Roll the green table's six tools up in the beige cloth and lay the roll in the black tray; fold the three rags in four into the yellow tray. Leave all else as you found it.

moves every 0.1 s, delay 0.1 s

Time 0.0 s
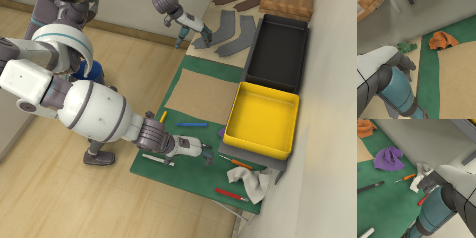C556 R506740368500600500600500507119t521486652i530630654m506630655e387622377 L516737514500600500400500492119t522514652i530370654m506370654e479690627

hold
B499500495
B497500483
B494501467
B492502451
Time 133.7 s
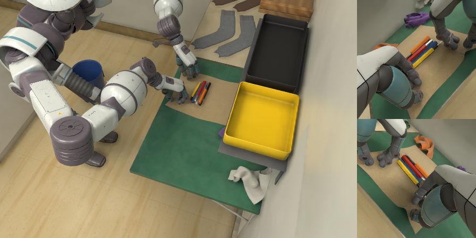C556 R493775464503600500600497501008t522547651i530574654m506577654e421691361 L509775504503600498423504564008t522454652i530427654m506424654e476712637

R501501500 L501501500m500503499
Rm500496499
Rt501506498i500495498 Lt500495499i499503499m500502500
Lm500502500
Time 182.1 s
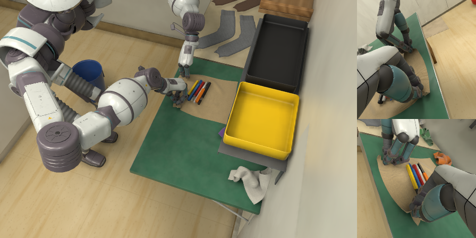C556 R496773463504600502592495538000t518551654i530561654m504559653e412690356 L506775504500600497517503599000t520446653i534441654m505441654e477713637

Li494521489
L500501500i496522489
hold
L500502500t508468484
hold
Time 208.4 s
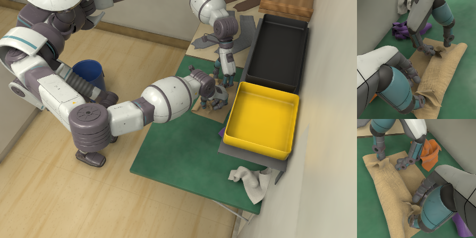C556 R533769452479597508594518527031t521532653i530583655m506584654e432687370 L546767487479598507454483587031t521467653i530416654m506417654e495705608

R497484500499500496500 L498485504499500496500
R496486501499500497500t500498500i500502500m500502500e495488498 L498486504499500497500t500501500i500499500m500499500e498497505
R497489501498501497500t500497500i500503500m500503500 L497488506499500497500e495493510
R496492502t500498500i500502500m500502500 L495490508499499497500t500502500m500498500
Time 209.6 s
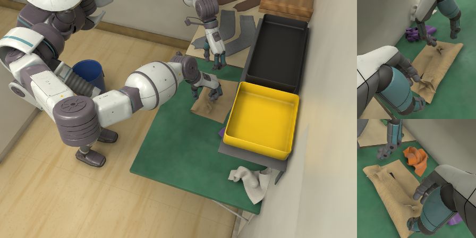C556 R525758456492600503599507510045t521525653i530591655m506591654e426675369 L536753505493600502442494582039t521472653i530412654m506412654e481699631

R488494508499509497500t500496500i500504500m500504500 L483490526500494498500
R488495508499509498500t500499500i500501500m500501500 L483491526500494497500t500502500i500498500m500498500
R489496508498508498500t500496500i500504500m500504500 L484493525500494498500
R489496508498508498500t500499500i500501500m500501500 L485493524499495498500t500502500m500498500
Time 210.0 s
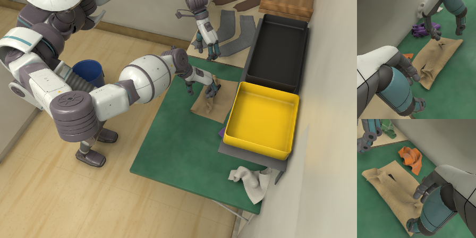C556 R520756460497600502600503497051t521523653i530594655m506594655e426671371 L529749516497600501435497576043t521473653i530410654m506410654e472699642

R490497506499507499500t500495500i500504500m500504500 L487493522499495498500i500499500
R492497506499507499500t500499500i500501500m500501500 L488494520500496499500t500502500i500498500
R493498505499506499500t500496500i500504500m500504500e503492506 L490495516500496499500m500499500
R494498505499505499500t500499500i500501500m500501500 L492497514500497499500t500502500m500499500
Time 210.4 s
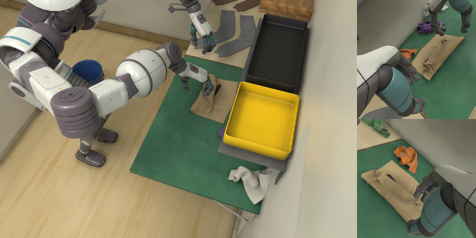C556 R517754462499600501599501487057t521520653i530597655m506597655e427669373 L524747524500600500430500572046t521475653i530408654m506409654e464700650

R496499503t500496500i500504500m500504500 L494498510500498500500t501502500i500499500m500498500
R497499502500502500500t500493500i500506500m500506500 L496498506500499500500i500499500
Rt500490500i500510500m500509500 L498499502
Rt500488500i500511500m500511500
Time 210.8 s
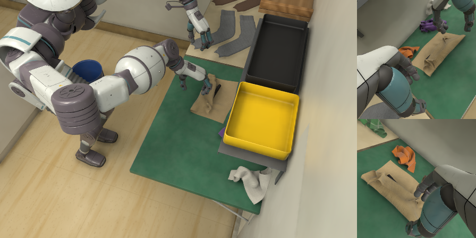C556 R515754463500600501599500483070t521513653i530603655m506604655e428668373 L522746527500600500429500570049t522477653i530407655m506407655e460700652

R500500500t500490500i500510500m500510500
hold
hold
R502501501t500501500i499498500m500498500
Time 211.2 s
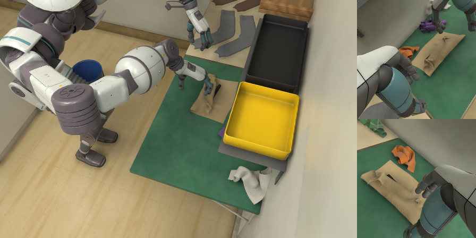C556 R515754463500600501599500483089t521503653i530613655m506613655e428668373 L522746527500600500429500570049t522477653i530407655m506407655e460700652

R505502501500501500500t501506500i499497500m500498500
R510503502500502501500t500501500i500499500m500499500
R513504503500502502500t500503500i500497500m500497500
R517506505500503503500t500503500i500496500m500495500
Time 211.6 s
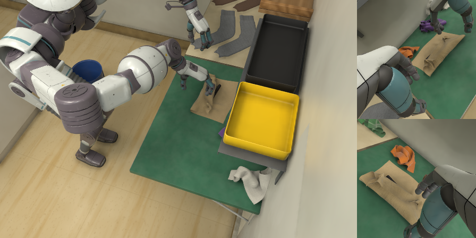C556 R519755464498600501598502481084t521506653i530611655m506611655e431669376 L522746527500600500429500570049t522477653i530407655m506407655e461700652

R519507505501504503500t500504500e515502514
R522508506501504503500t500504500i500496500m500495500
R523509506501504503500t500504500i500496500m500495500
R523510506501504503500t500504500i500496500m500495500
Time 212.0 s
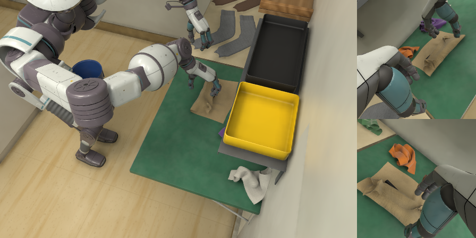C556 R527758466493600502597507476074t521511653i530605655m506605655e438670382 L522746527500600500429500570049t522477653i530407655m506407655e461700652

R524509505501504503500t500504500i500495500m500495500
R522509505501504503500t500504500i500495500m500495500e515506516
R521509505500504502500t500504500i500495500m500495500
R518509505500504502500t500504500i500495500m500495500
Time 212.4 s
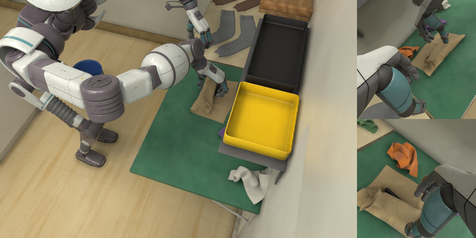C556 R538763469488599504594512470062t521516653i530599655m506598655e444674389 L522746527500600500429500570049t522477653i530407655m506407655e461701652

R515509504500503502500t500504500i500495500m500495500
R511508502500502501500t500504500i500495500m500496500
R507507501t500504500 L500500500
R503507501501501500500t500504500
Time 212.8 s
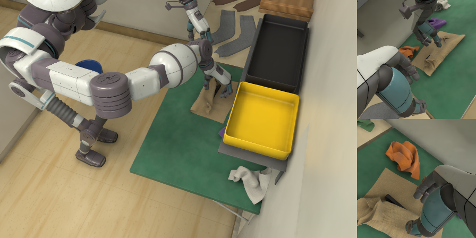C556 R541766470487599504593514467054t522520653i530594655m506594655e448677393 L522746527500600500429500570049t522477653i530407655m506407655e461700652

R501507500t500504500i500497500m500498500
R500506500t500501500i500499500m500499500
R500504500t500501500m500500499
Ri500501500m500501500
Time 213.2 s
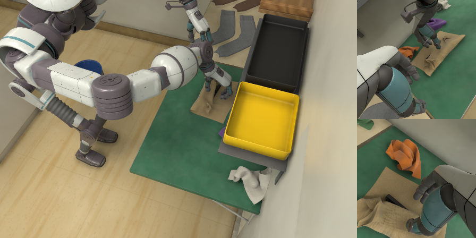C556 R542768470486599505593515467049t522523653i530592655m506592654e449679393 L522746527500600500429500570049t522477653i530407655m506407655e460700652

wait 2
R500501500
R500502500
R500504500e500498501
R500505500
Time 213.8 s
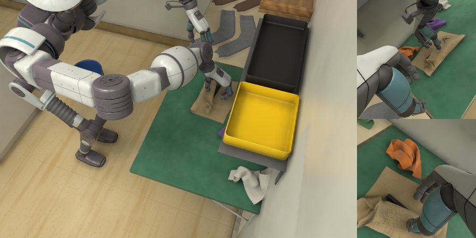C556 R542769470487599505593514467050t522523653i530593655m506593655e449679393 L522746527500600500429500570049t522477653i530407655m506407655e460701652

R500505500
R500506500
R500506500
R500506500
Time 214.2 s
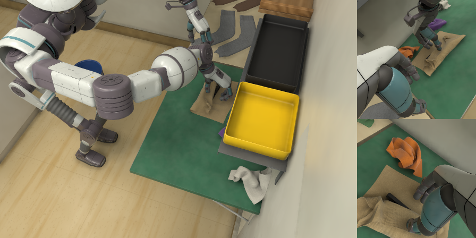C556 R542771470486599505593515467050t522523653i530593655m506593655e449680393 L522746527500600500429500570049t522477653i530407655m506407655e460701652

R500505500
R500505500
R500500500
hold
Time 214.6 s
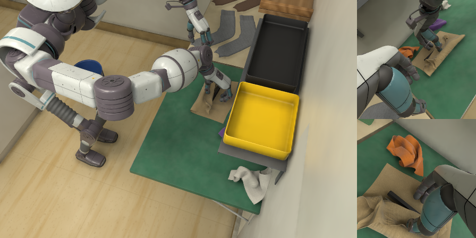C556 R542772470486599505593515467050t521523653i530593655m506593655e449680393 L522746527500600500429500570049t522477653i530407655m506407655e460701652

hold
hold
hold
hold
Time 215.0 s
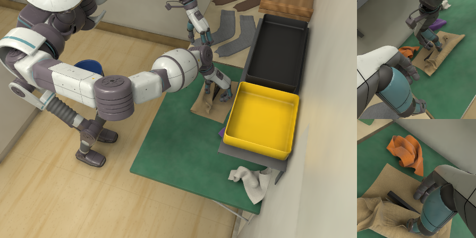C556 R542772470486599505593515467050t521523653i530593655m506593655e449680393 L522746527500600500429500570049t522477653i530407655m506407655e460701652

hold
hold
hold
R501501500
hold
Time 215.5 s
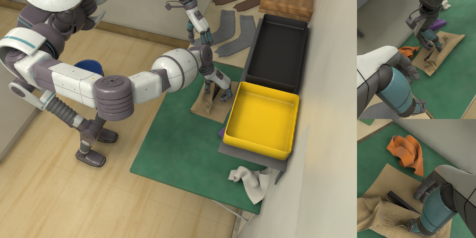C556 R542772470486599505593515467050t521523653i530593655m506593655e449680393 L522746527500600500429500570049t522477653i530407655m506407655e460701652

R501502500
R502502499
hold
R503501499
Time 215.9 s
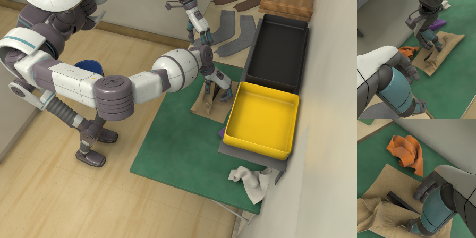C556 R542772469486599505593515467051t521522653i530593655m506593655e450681393 L522746527500600500429500570049t522477653i530407655m506407655e460701652

R504502499
R505502498t500502500
R506502498
R507502498
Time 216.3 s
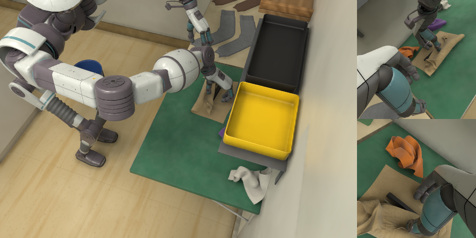C556 R544772469486599505593515467052t521521653i530593655m506593655e450681394 L522746527500600500429500570049t522477653i530407655m506407655e460701652

R507502497
R507502497499500499500t501504500
R508502497t501504499
R509502497t501505499
